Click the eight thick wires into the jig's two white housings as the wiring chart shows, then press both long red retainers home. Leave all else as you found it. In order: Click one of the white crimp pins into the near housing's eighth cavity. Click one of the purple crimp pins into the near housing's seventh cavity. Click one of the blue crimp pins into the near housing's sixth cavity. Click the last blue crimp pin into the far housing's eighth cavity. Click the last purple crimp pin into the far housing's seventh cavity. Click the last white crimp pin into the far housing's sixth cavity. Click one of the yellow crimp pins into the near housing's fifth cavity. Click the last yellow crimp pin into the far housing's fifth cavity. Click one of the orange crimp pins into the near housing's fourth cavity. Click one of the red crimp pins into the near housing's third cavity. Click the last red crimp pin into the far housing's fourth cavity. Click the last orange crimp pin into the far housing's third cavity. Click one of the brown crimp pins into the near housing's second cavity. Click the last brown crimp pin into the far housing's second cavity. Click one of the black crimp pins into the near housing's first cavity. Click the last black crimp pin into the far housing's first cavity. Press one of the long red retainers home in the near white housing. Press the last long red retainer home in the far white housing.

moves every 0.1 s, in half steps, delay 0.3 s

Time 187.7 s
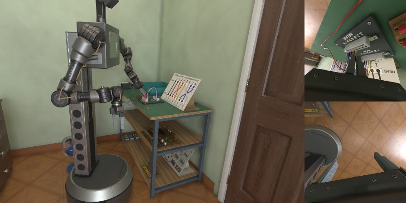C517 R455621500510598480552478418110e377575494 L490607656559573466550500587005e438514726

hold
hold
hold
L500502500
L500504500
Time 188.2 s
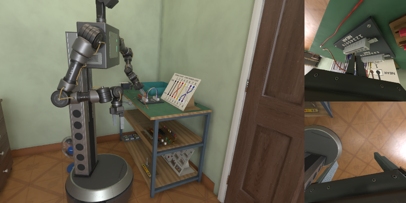C517 R455620500510598480552478418110e377575494 L490609657559573466550500587005e438515726

L500508500
L500510500
L499514502
L499514502
L496518502
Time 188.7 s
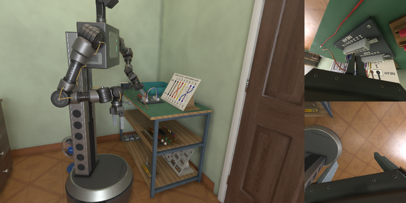C517 R455620500510598480552478418110e377575494 L490609656559573466550500587005e438516726

L496522502
L495524504
L495522504
L498518503
hold
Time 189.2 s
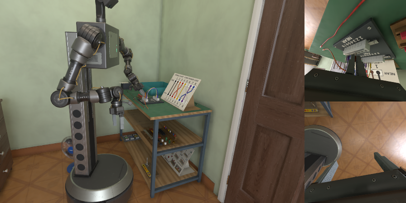C517 R455621500510598480552478418110e377575494 L490610656561572466550500587005e438517725

hold
hold
L500506500502500501500
L500502500500500500510
L500502500500500500509
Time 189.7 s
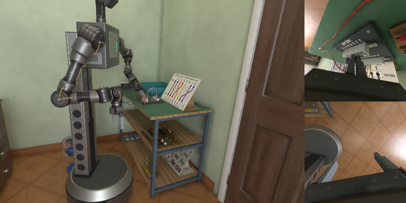C517 R455621500510598480552478418110e377575494 L490612657560572466550500587005e438517725

hold
hold
L498494499500502500500
L481476499496510492500
L462452498493518483500
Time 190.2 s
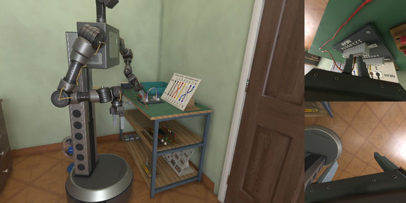C517 R455620500510598480552478418110e377575494 L490612657560572466550500587014e438518725

L455422495496526475500
L466402486504534471500
L483412473519550462500
L495432462537564455500
L504454453549572449500
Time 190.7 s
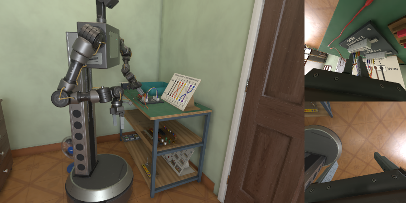C517 R455620500510598480552478418110e377575494 L483601656563564455561495579014e432508729

L508466454554572448503
L508476454556570449500
L509482457558568450500
L509488457558568453500
L508494461559566456500
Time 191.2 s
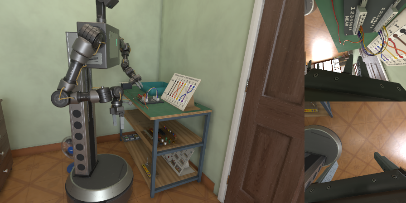C517 R455620500510598480552478418110e377575494 L482587646558558443580446526014e432502730

L510502465556564459500
L509512470554564462500
L507522473551566463503
L509532477548568460500e539530486
L508542479545572458500
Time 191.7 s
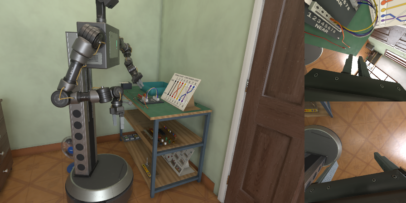C517 R455620500510598480552478418110e377575494 L484585636548566443546425452017e437507728

L506548477543576457500
L504550473540578455500
L503552468535580451500
L499552463530580448500
L499552460527580445503
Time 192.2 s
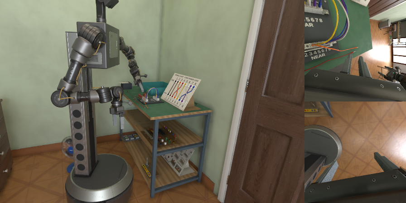C517 R455620500510598480552478418110e377575494 L486595630538573444478448417020e446516724

L499554460522572449500
L499554463517560458500
L501550471510538473500
L503542482e518530478
L501524491
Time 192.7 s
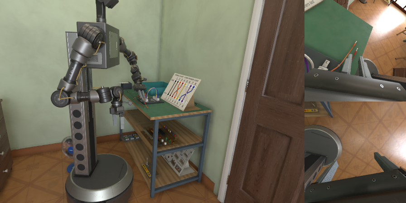C517 R455620500510598480552478418110e377575494 L486608621531571437416491447023e452528717

L502508497501500498500
hold
hold
hold
L508514486499500502491
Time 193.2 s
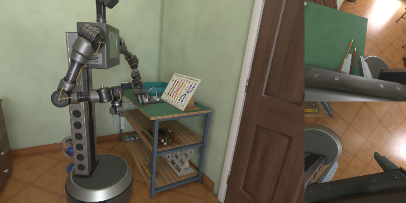C517 R455620500510598480552478418110e377575494 L487615617530571436409500458023e454533715

L515526472
L515528469500502500500
L511522478
L506518487
L503514492
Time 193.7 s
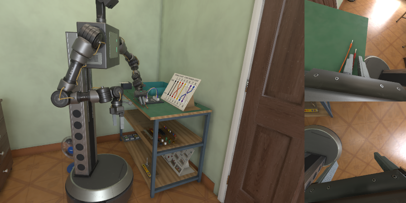C517 R455620500510598480552478418110e377575494 L489619613529571435409500458014e457537711

hold
L501502498
L501502498502500501486
hold
hold
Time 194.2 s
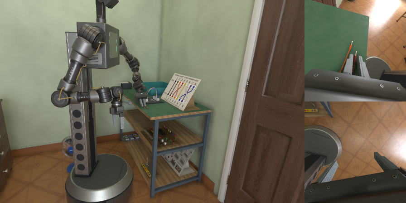C517 R455620500510598480552478418110e377575494 L490622611529571436409500459014e458539709

hold
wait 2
L498488499
L501470498
L512452501502506504500
L520440502507514507500
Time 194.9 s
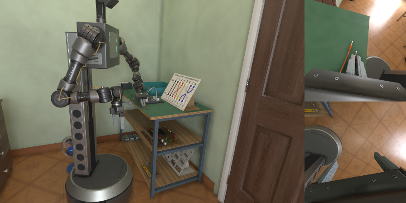C517 R455621500510598480552478418110e377575494 L490621611529571436409500459005e458539709

L525426503509518511500
L525414503509518511500
L524402505509516511500
L520396507509516509500
L516396509509514509500e542426503
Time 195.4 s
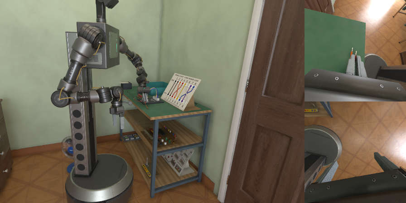C517 R455621500510598480552478418110e377575494 L494605612518576437405496468005e466527711

L516398509509510509500e539426501
L515404506510502510500e541430495
L515416503513494509500e544436487
L514428498520484509500e560442467
L516438494526472511500e577440447
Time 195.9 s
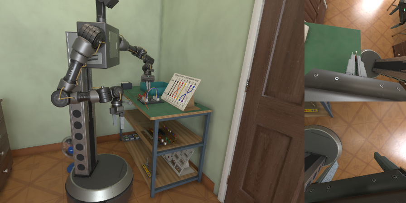C517 R455620500510598480552478418110e377574494 L499580613508581442403492476005e476510712

L518446488531458515500e596430424
L519450487534446517500e606414399
L520456485537434524500e604380375
L522462483537420531500e587364363
L520468485533408536500e560370371
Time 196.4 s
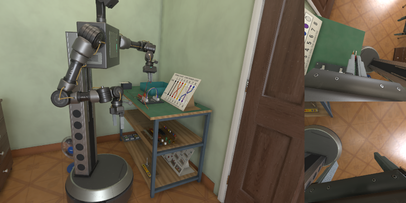C517 R455620500510598480552478418110e377575494 L503565612511592463415490448005e495493697

L519472484527400539500e536410398
L514480488518398537500e518456440
L510486490511394537500e510490473
L503492492504394532500e502510501
L500494490499390529500e495520521
